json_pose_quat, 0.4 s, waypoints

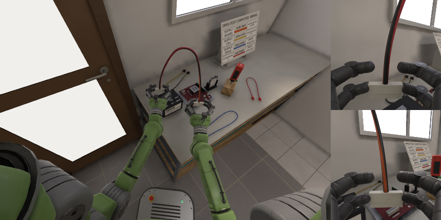R 555 -126 1056, 99 0 12, 0 -100 0, 31, tips 18 -23 130, 18 23 130, -18 31 132, -18 -31 132. L 635 85 1058, 99 1 12, 1 -100 0, 31, tips 18 23 131, 18 -24 130, -18 -32 132, -18 31 132. Base. Camera 104 6 1587, 58 5 -81, 9 -100 0
{"right": {"position": [0.555, -0.126, 1.056], "rotation": [0.001, -0.662, 0.001, -0.749], "gripper": 0.031, "thumb": [0.018, -0.023, 0.130], "index": [0.018, 0.023, 0.130], "middle": [-0.018, 0.031, 0.132], "ring": [-0.018, -0.031, 0.132]}, "left": {"position": [0.635, 0.085, 1.058], "rotation": [0.002, -0.663, -0.002, -0.749], "gripper": 0.031, "thumb": [0.018, 0.023, 0.131], "index": [0.018, -0.024, 0.130], "middle": [-0.018, -0.032, 0.132], "ring": [-0.018, 0.031, 0.132]}, "base": [0.000, 0.000, 0.000]}

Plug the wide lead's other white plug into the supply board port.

{"right": {"position": [0.556, -0.126, 1.056], "index": [0.018, 0.024, 0.130], "middle": [-0.018, -0.003, 0.113], "ring": [-0.018, 0.003, 0.112]}, "left": {"position": [0.635, 0.086, 1.058], "thumb": [0.018, 0.024, 0.131], "middle": [-0.018, 0.004, 0.113], "ring": [-0.018, -0.004, 0.113]}, "base": [0.000, -0.008, 0.012]}
